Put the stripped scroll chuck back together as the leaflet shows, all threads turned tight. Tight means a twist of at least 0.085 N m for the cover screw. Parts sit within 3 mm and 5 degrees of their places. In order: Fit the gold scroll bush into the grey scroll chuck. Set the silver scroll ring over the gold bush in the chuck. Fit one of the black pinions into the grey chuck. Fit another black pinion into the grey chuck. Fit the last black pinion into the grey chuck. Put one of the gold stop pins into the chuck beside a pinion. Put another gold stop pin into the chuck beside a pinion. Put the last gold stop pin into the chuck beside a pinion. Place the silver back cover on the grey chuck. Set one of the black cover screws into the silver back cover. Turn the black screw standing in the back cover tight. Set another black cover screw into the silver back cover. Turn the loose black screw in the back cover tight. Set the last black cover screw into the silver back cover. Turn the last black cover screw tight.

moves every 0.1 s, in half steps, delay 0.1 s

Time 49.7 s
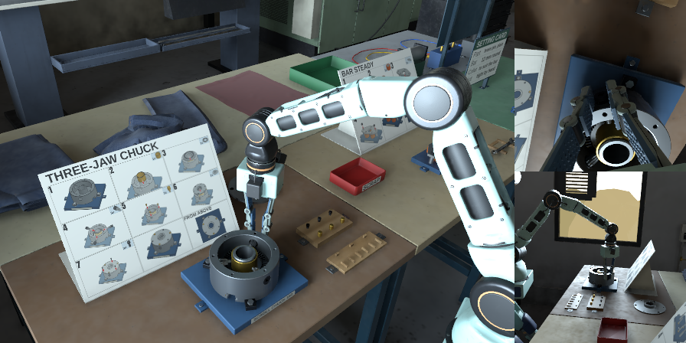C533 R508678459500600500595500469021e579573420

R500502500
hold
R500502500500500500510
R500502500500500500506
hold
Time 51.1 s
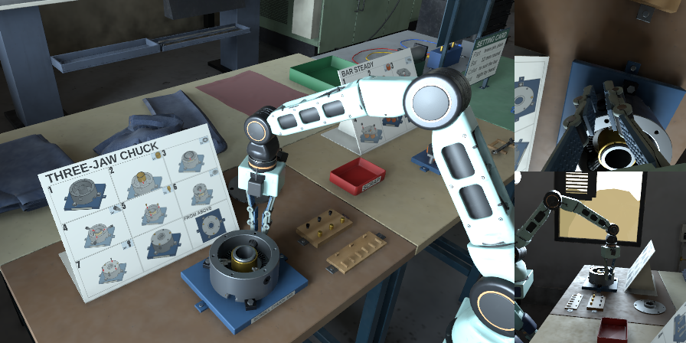C533 R509678461500600500595500468014e579573422

R498500494
R495500488
R493500484
R495500486
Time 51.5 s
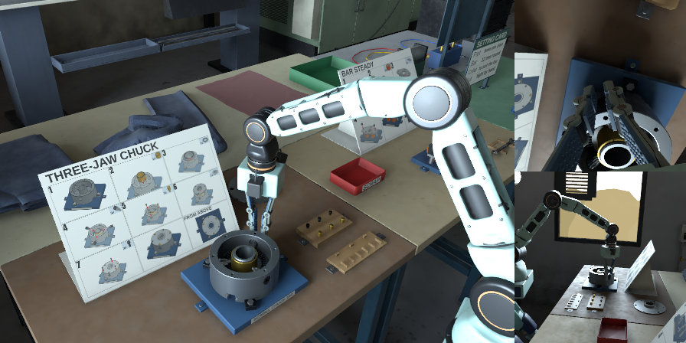C533 R508678459500600500595500468014e579573421

hold
R498500496
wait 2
R514496509500500500500
R531494520506500496506
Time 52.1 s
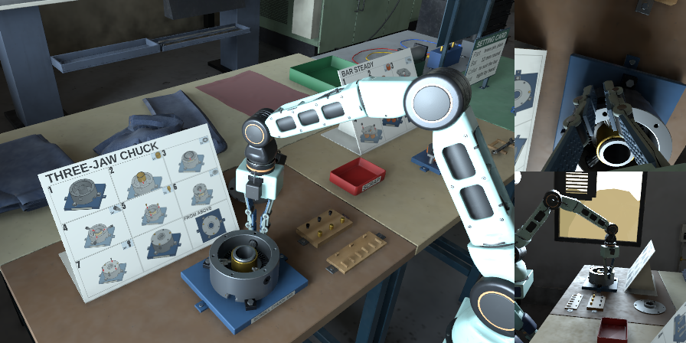C533 R508678459500600500595500468014e579572420

R559496527529504487500
R579500524555506479511
R599502523570506472500
R611506528574506470500
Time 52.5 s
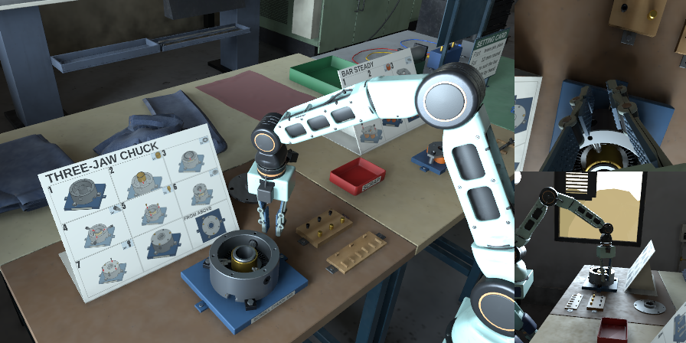C533 R522678464511596526594499465025e582566408

R607518530572506472500
R593524525563504475500
R567522520547502480500
R545518512533502488500
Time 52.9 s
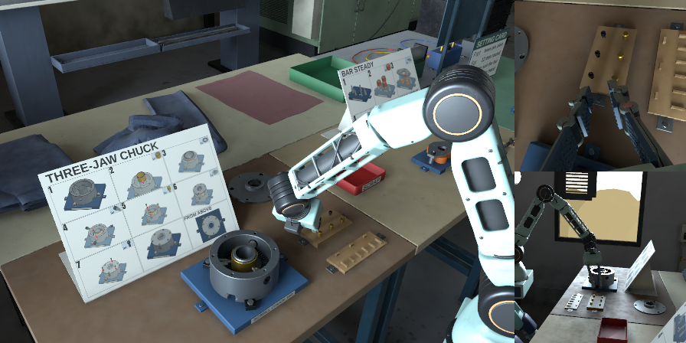C533 R543682470528569566592499461025e575567399

R524510505518502493500
hold
hold
hold
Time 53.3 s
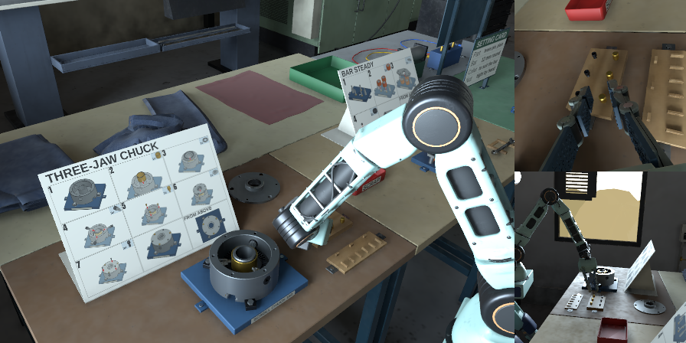C533 R547683471531560574592500461025e571569398

R501512510
R503522518
R503526514
R502524506
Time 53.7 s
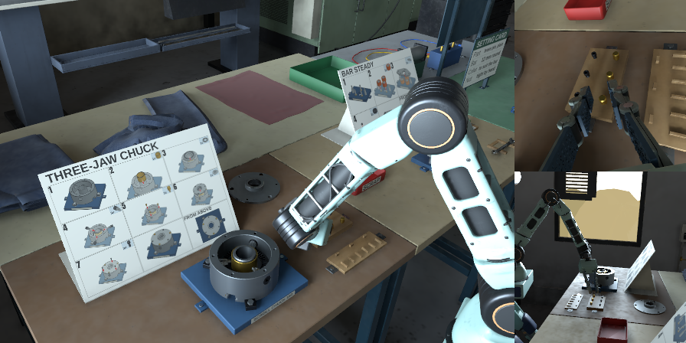C533 R547686473532560573592500461025e568571400

R500514500
R500506500
hold
R500500500500500500475
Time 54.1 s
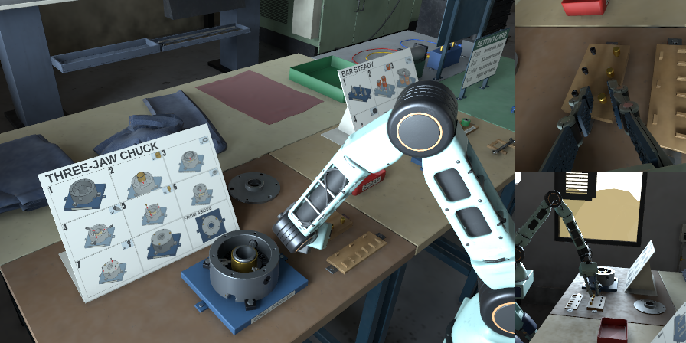C533 R548689473531560573592500461025e567572401

hold
hold
hold
hold
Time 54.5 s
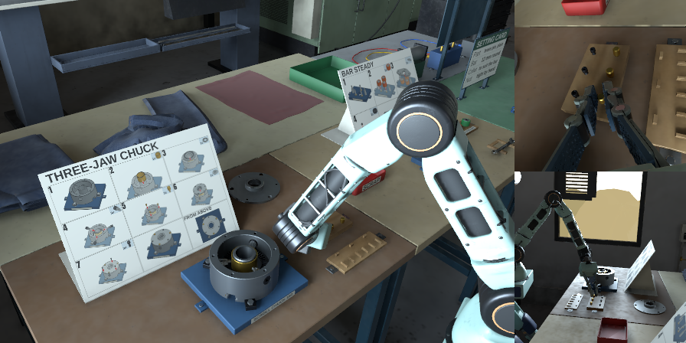C533 R547689473531560573592500461011e567572401

hold
R500478500
R496458498500498500500
R483442489500490500500
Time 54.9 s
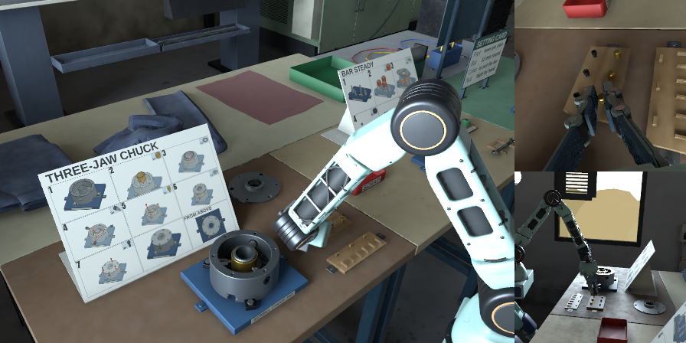C533 R547686473531560574592500461011e568571400

R461434480500480500500
R440426469500474500500
R422428460500468500500
R404448451500464500500
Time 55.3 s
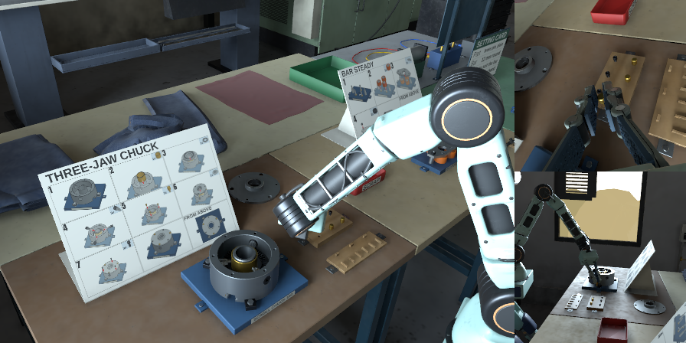C533 R535669467516561578598500479011e581563394

R395470446502460500500
R397490447502460500500
R405496449500462500500
R426500462500474500500
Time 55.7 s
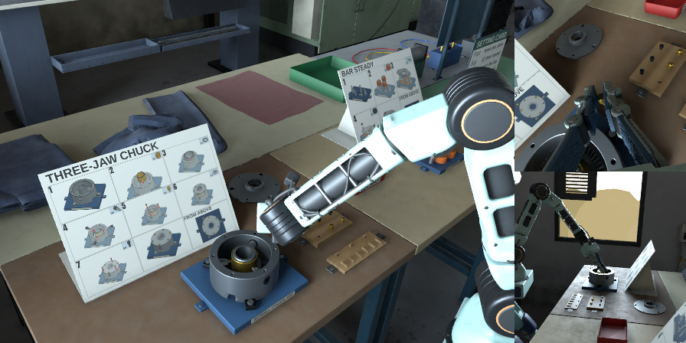C533 R513665455494560580600499508011e581563390

R449502473500488502500
R473502487
R492500496
hold
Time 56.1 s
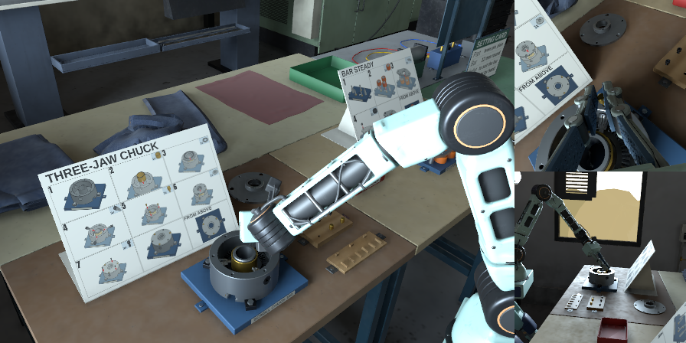C533 R506665452490560579599500513011e578564390

hold
R500502502
R500506504
R500508504
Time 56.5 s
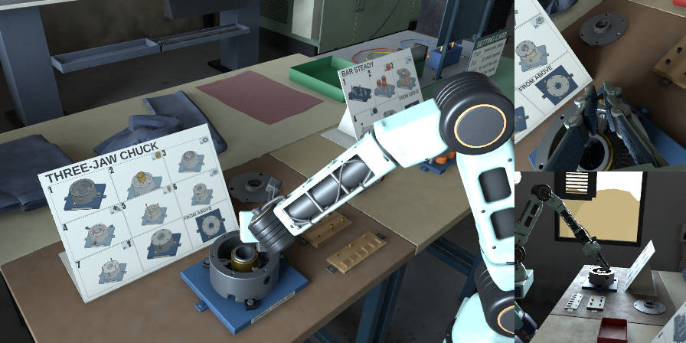C533 R506666452489560579599500513011e578564390

R500510502
R500512500
R500514500
R500518502
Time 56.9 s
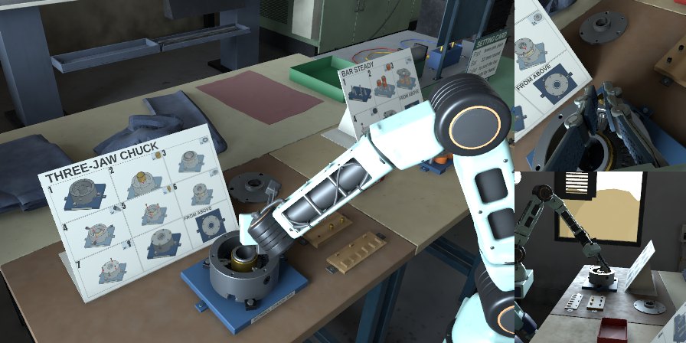C533 R506669452489560579599500513011e576565390

R500516502
R502510500
hold
hold
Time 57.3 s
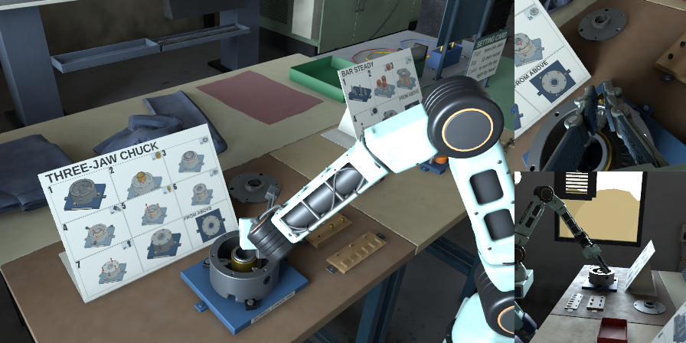C533 R506670452489560579599501513011e575566390

R500502502498500498510
R500502502498500498508
R500502500
hold
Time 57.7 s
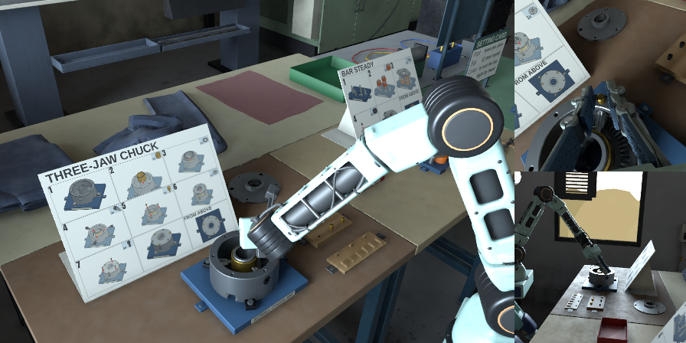C533 R506671452490560579599500513019e575566390

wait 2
R510488505500500500500
R525476513500504500504
R560480533500518500500
R595492553500536500500
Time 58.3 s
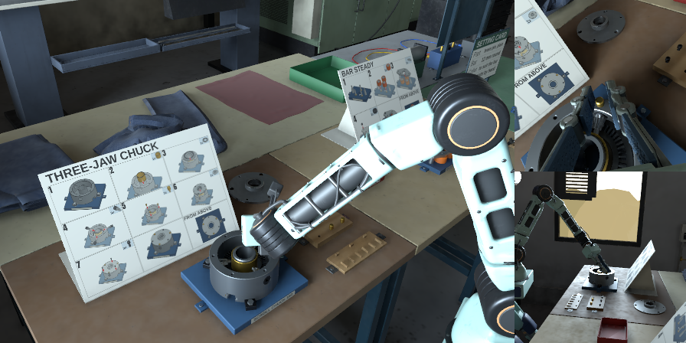C533 R508668453490561579599500513023e577564390

R603506559498540500503
R607518560498540500500
R605532558500540500500
R603544555500542498500
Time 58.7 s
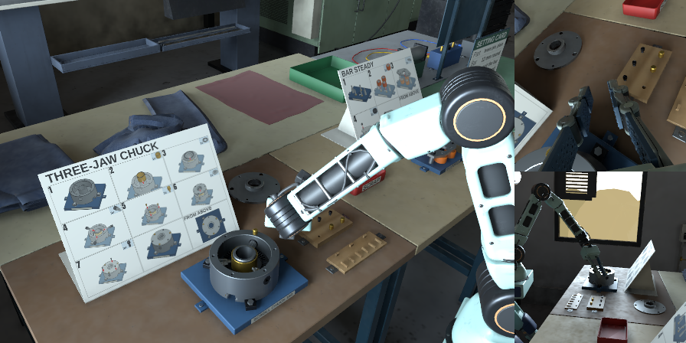C533 R532670467514561578598501482026e580564395

R592550549498538498500
R580550542500534500500
R560540531500526500500
R537526520500514500500
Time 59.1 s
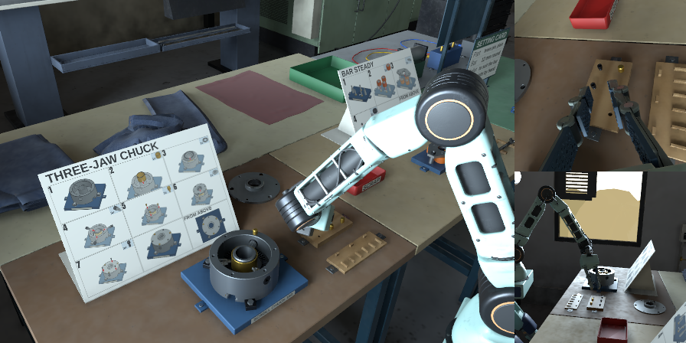C533 R552681477535561571590500456026e573568401

R520512509500506500500
hold
hold
hold
hold
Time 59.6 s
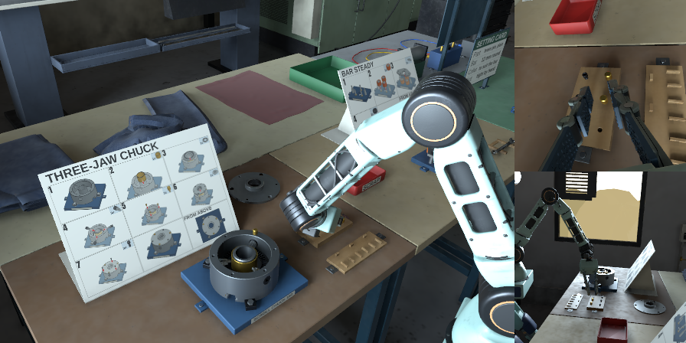C533 R555683479538561569588500452026e573569402

R502512508
R505524514
R507530510
R504526504
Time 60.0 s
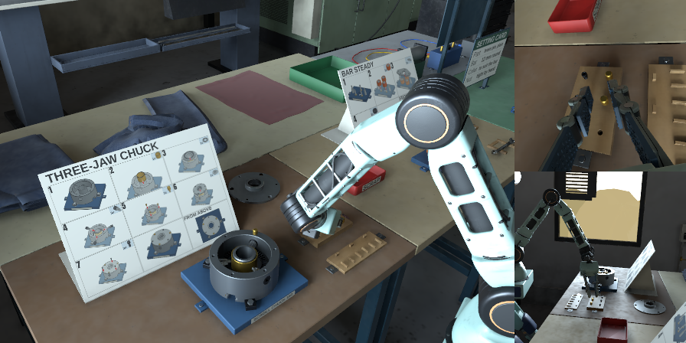C533 R556686481538561569588500452026e571570403

R502514502
R500506500
hold
R500500500500502500474
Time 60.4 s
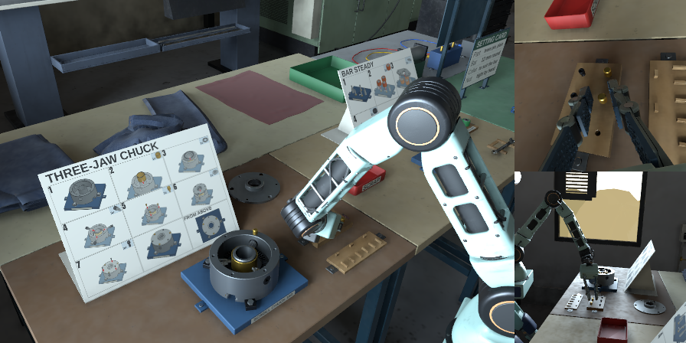C533 R556689481537561569588500452026e569572405

hold
hold
hold
hold
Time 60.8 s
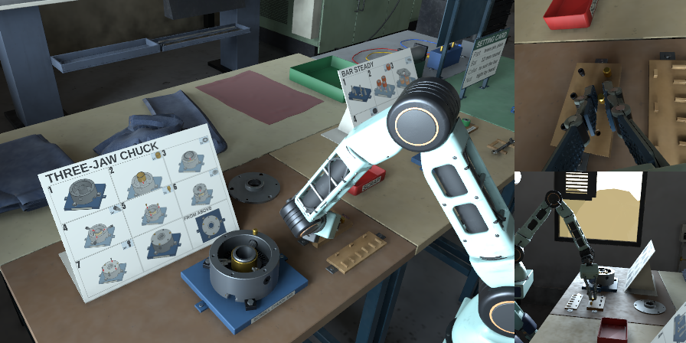C533 R556689481538561569588500452011e568572405

hold
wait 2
R500478500
R496456496500498500500
R485440481498488500500
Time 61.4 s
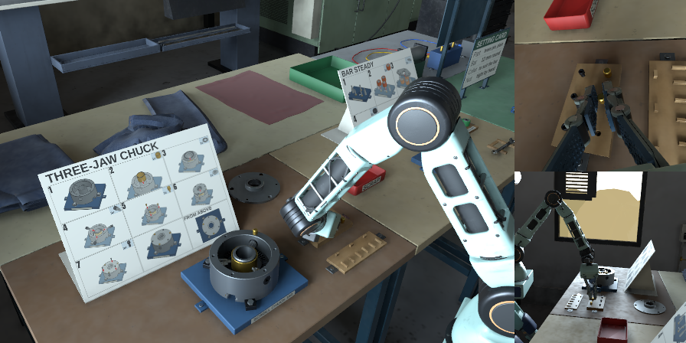C533 R556687481538561569588500452011e569572404

R472430464500478500500
R461420446500472500500
R451418433500466500500
R438436421500462498500
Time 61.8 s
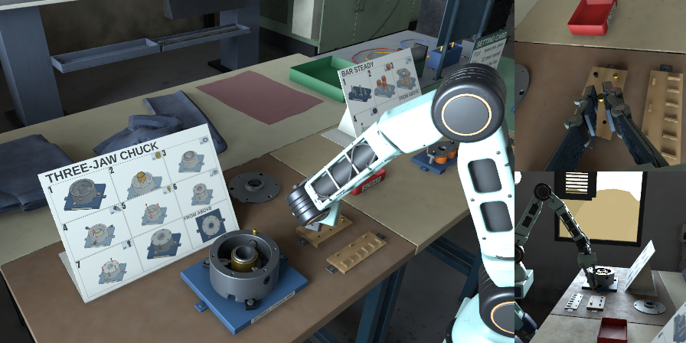C533 R550672474527562574594500465011e583563396

R431458410500462498500
R425478402500464498500
R425492400500464500500
R425502400500464500500
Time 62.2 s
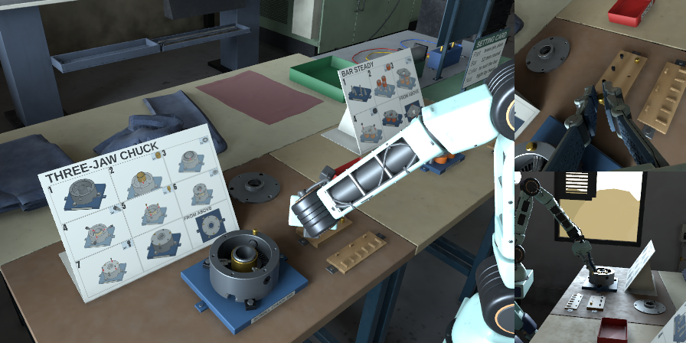C533 R534662452504562579600500496011e595558387

R425502400500464500500
R429506404498464500500
R433510412498466502500
R449514433498474502500
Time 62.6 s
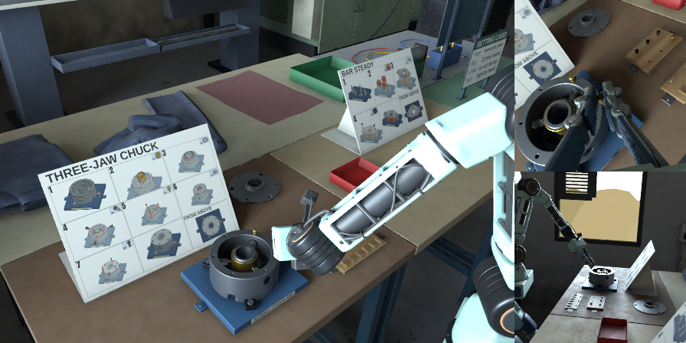C533 R518662431483562577597499522011e593558383

R466516456500484500500
R483510477500492500500
hold
hold
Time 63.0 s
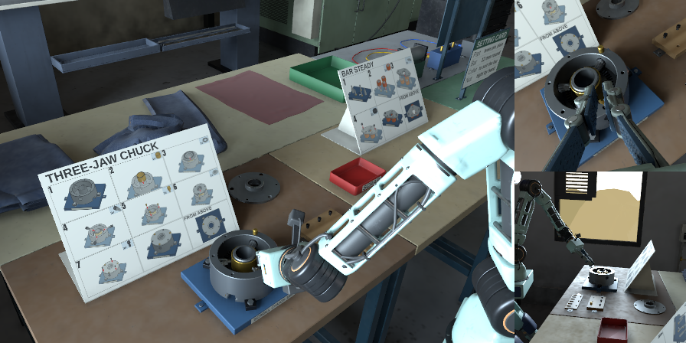C533 R512665422475561575595500532011e590559382

hold
hold
hold
R498506500
R498512498
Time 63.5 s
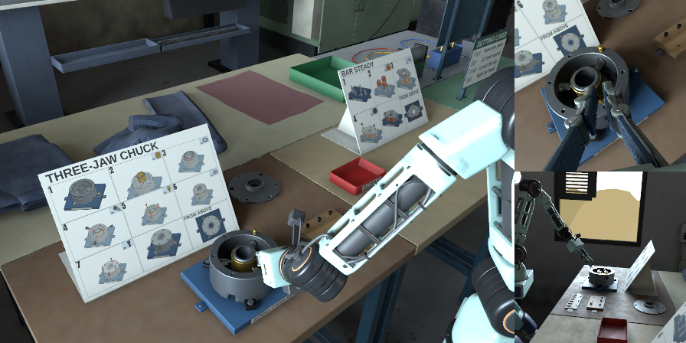C533 R512665422475562575595500532011e590559382

R498512498
R500510500
R502512500
R500516500
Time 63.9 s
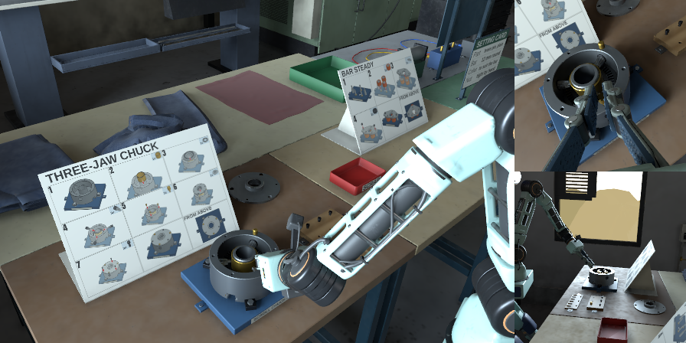C533 R512667422475561575595500532011e588560382

R500518500
R500516502
hold
hold
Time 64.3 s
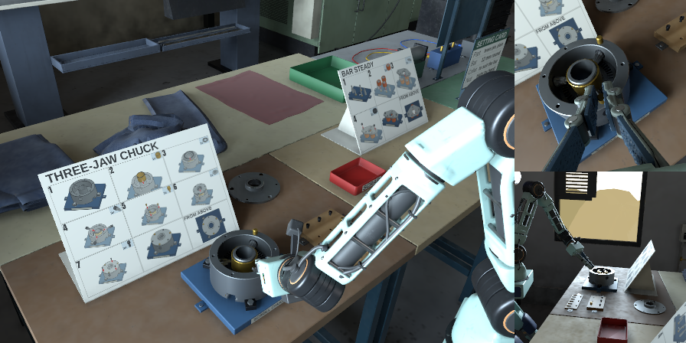C533 R512671422474561575595500532011e585561382

R500502500498500500510
R500502500500500500508
hold
hold
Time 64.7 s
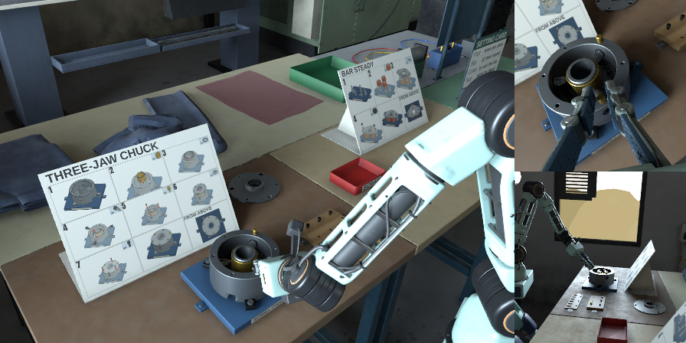C533 R512671422474561575595500532019e585561382

hold
hold
R505488510
R517478525498506500500
R541480554500524500503
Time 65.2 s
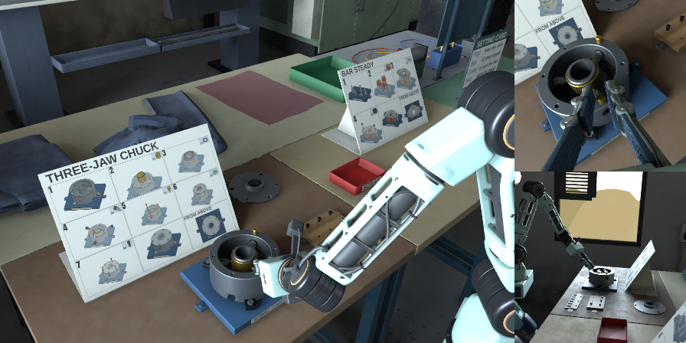C533 R512670423474561575595500532019e586560383

R562492579502542498503
R569500594502548498500
R575500598502548500500
R579500598502548500500
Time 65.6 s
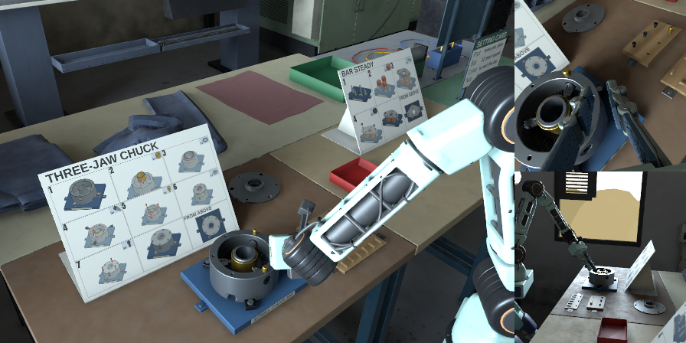C533 R524667438494561579600499507022e587560385

R577502598502548500504
R575510598502550498500
R573520596502550498500
R571532594502548498500
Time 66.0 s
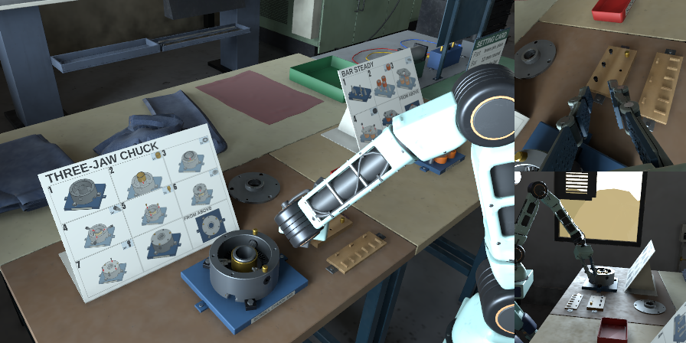C533 R543669462527560575594499467026e580564394

R569542588502546500500
R562548579502544500500
R554550569502538500500
R539540550502528500500
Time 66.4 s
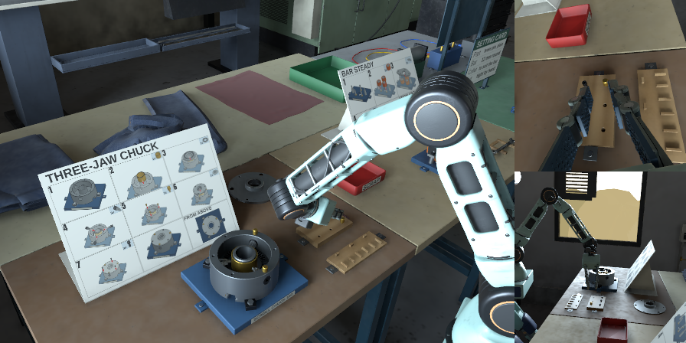C533 R557678481551560562577499437026e569573407

R526524531502518500500
R511510513
hold
R500500500
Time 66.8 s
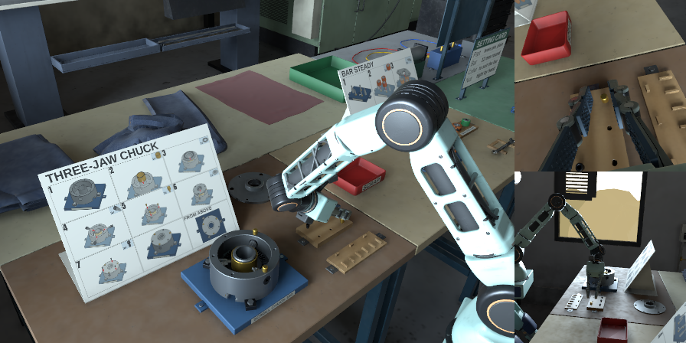C533 R562683487558559556569500428026e566576411

hold
R500500500500500500500
hold
R504506502
R511518511
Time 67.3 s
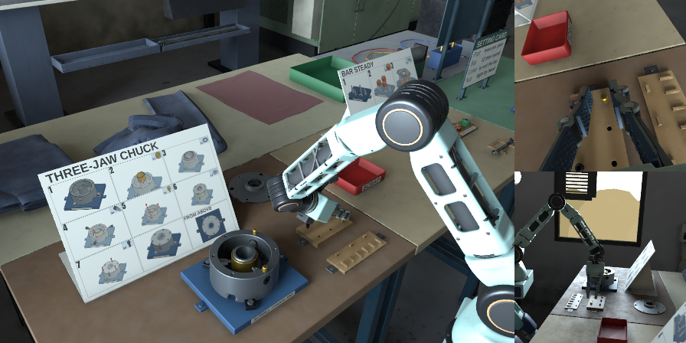C533 R562683487558559556570500428026e566576411

R513526513
R508528506
R502522500
hold
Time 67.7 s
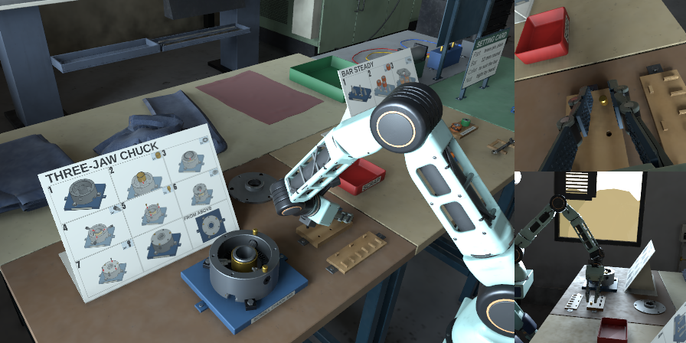C533 R564688489558559556570500428026e564578413

hold
hold
R500500500500500500474
hold
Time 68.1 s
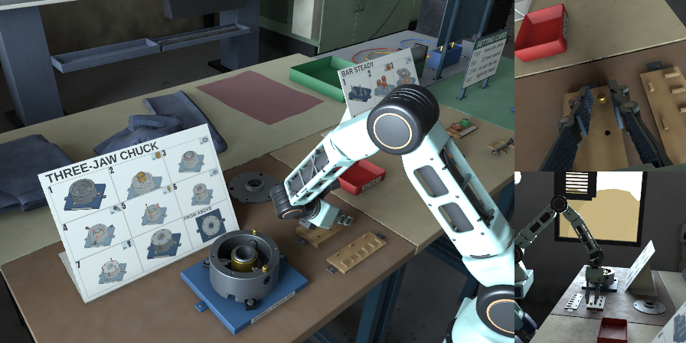C533 R564689488558559556570500428026e564579413

hold
hold
hold
hold
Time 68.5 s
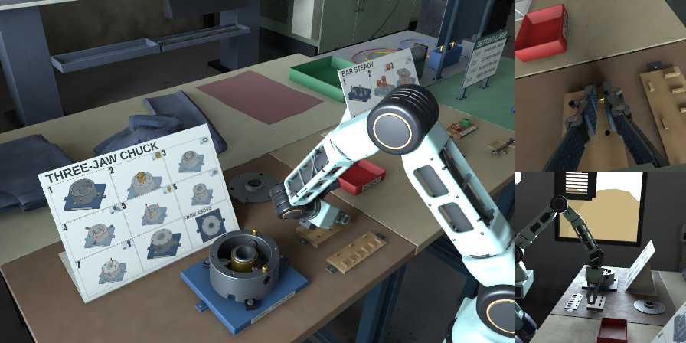C533 R564689488558559556570500428011e564579413

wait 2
R500480500
R496456498500498500500
R481438487500488500500
R463430476500476500500
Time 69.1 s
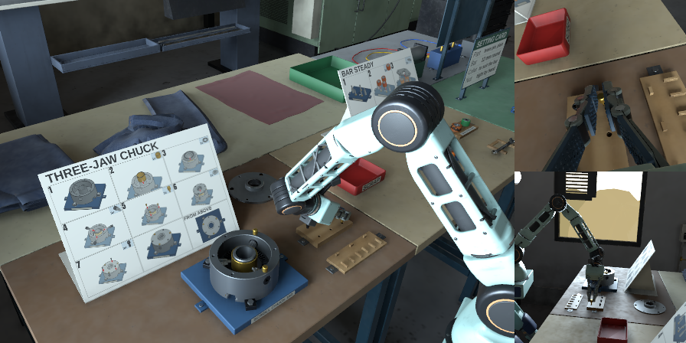C533 R563683488557559557571500429011e568574410

R446418463500464500500
R436412457500458500500
R423422446500456498500
R411440439500456498500
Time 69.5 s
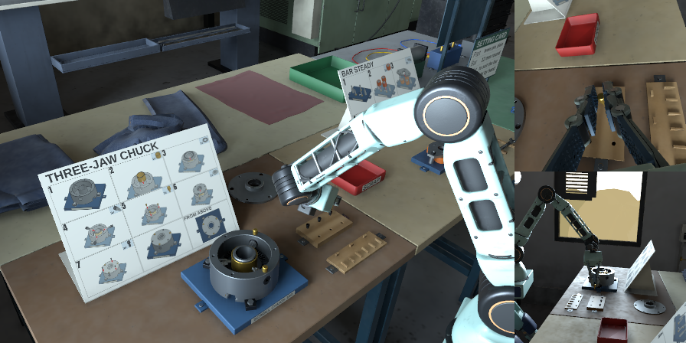C533 R553667481542559569586500448011e579565400

R401466433502454500500
R398484431500456500500
R398496429500456500500
R396500428500458500500
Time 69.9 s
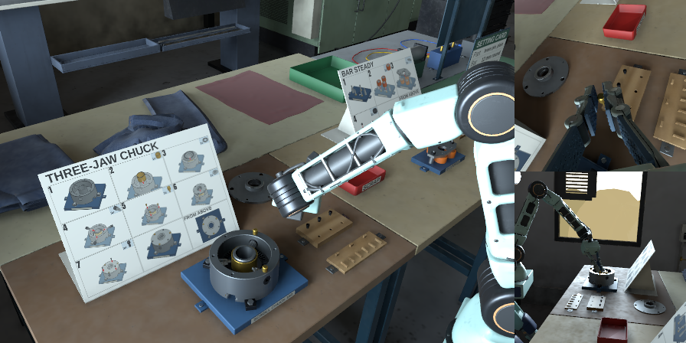C533 R533659467517559579598500479011e585561392

R396500426500456502500
R398502427500456502500
R398504427498456500500
R398508427498456500500
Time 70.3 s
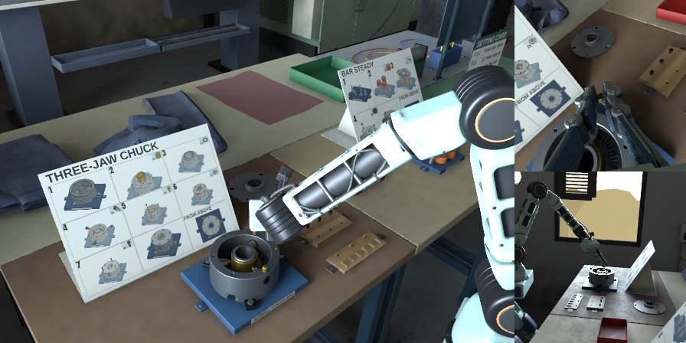C533 R507659449488558580599500515011e583562388

R402516431500456502500
R415524439500462502500
R436526453498470500500
R458522470498480500500
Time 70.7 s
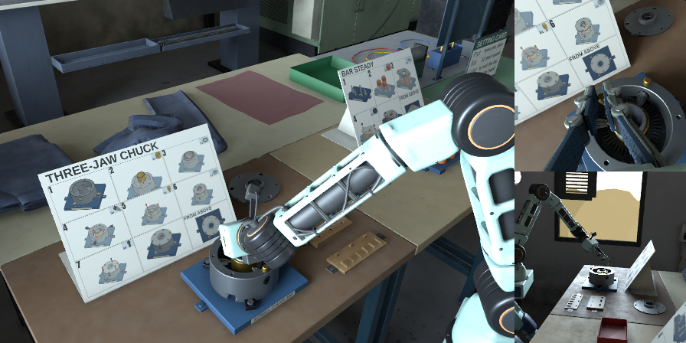C533 R487663434466559573590499543011e577564387

R481512487500490502500
hold
hold
R500500502
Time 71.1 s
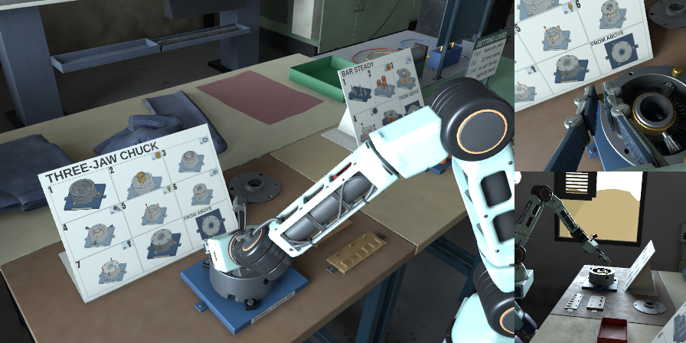C533 R483665431460559571587500549011e576565387

hold
R500504502
R502508504
R502512504
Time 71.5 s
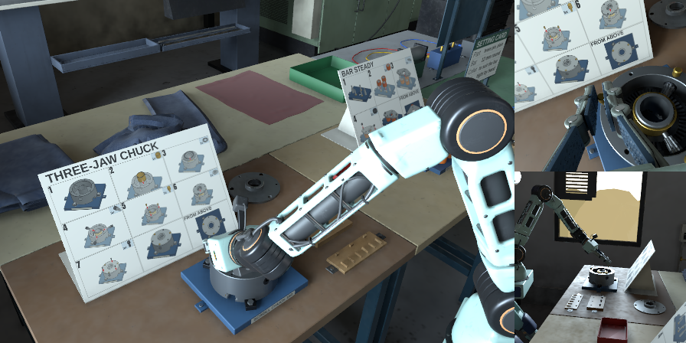C533 R483665432460559571587500549011e576565387

R500512502
R500514500
R500516498
R500518500
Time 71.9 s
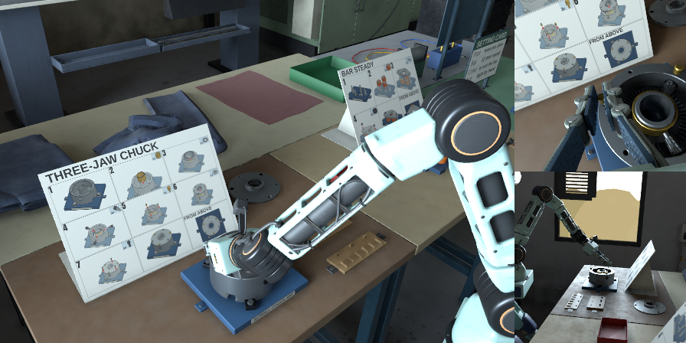C533 R483667432460559571587500549011e574566387

R500516500
hold
hold
hold
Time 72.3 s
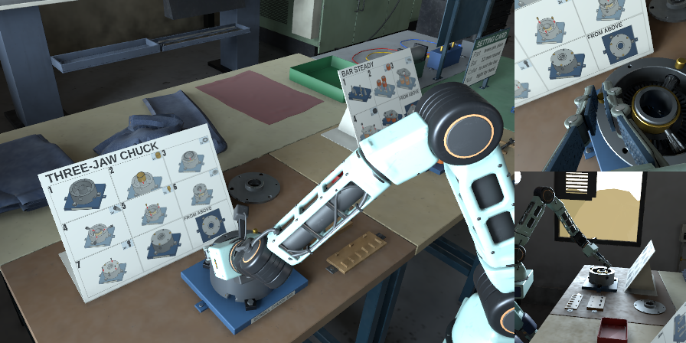C533 R484671432460559571587500549011e573567387

R500502500500500500510
R500502500500500500508
hold
hold
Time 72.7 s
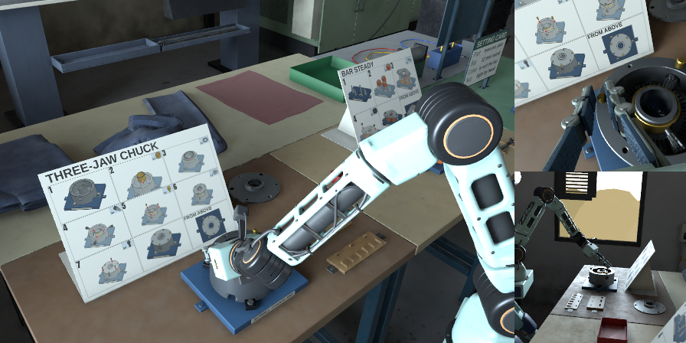C533 R483671432460559571587500549019e573567387

hold
hold
R502476504
R501446510
R503414520500504500500
